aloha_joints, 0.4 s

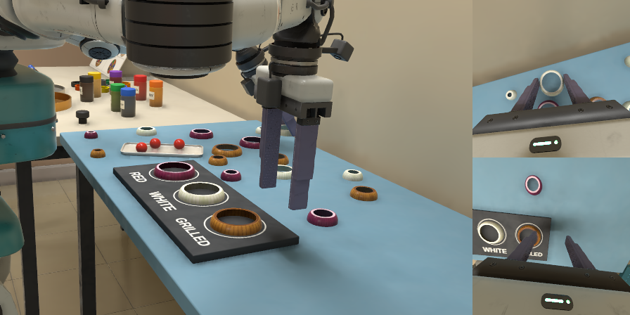R joints 63 86 -60 120 90 -93 44, 349 -400 94, 0 0 -100, -19 -98 0, 76. L joints 70 2 -58 45 41 -64 21, 737 31 51, 54 -16 -83, -28 -96 0, 65. Torso joints 380. Camera -146 -954 361, 57 77 -29, 81 -58 5
[1.214, 0.030, -1.008, 0.787, 0.724, -1.110, 0.371, 0.51, 1.096, 1.502, -1.049, 2.091, 1.574, -1.629, 0.768, 0.59, 0.380]

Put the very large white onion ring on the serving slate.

[1.122, 0.126, -1.027, 1.231, 0.680, -1.307, 0.519, 0.50, 1.087, 1.507, -1.054, 2.100, 1.562, -1.611, 0.729, 0.59, 0.380]
